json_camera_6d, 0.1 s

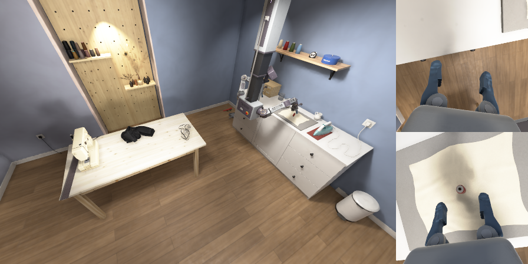R 1329 -282 2087, 45 49 75, 45 60 -66, 60. L 942 -548 2257, 31 69 65, 3 67 -74, 72. Base. Camera 1303, 0 -74 -68
{"right": {"position": [1.329, -0.282, 2.087], "rotation": [0.773, -0.632, -0.050, 0.452, 0.604, -0.657], "gripper": 0.060}, "left": {"position": [0.942, -0.548, 2.257], "rotation": [0.950, -0.248, -0.192, 0.027, 0.675, -0.737], "gripper": 0.072}, "base": [0.000, 0.000, 0.000]}

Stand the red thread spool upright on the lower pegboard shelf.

{"right": {"position": [1.336, -0.275, 2.099], "rotation": [0.773, -0.632, -0.049, 0.452, 0.603, -0.657], "gripper": 0.046}, "left": {"position": [0.942, -0.548, 2.257], "rotation": [0.950, -0.248, -0.192, 0.027, 0.675, -0.737], "gripper": 0.072}, "base": [0.000, 0.000, 0.000]}
